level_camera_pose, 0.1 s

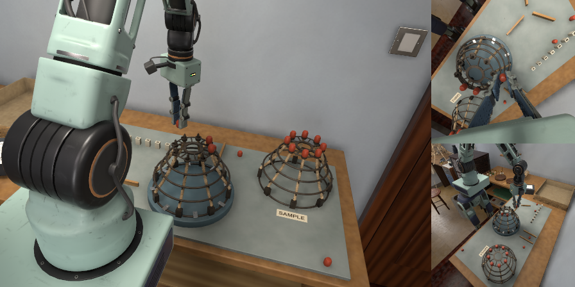R -68 450 752, 0 100 0, -72 -1 69, 18. Base. Camera 686, 5 57 82, 100 -8 0
R483612438500600500428499569018 B500500500

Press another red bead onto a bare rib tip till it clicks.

R487607433500600499428500569000
